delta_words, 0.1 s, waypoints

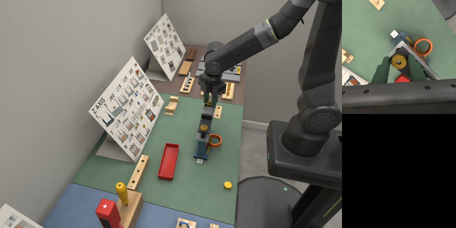R 150 622 752, 0 100 0, 56 0 -83, 35. Base. Camera 811, -1 67 74, 100 2 0

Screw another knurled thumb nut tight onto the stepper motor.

R up 1 ccw 57 open 1 B500499500
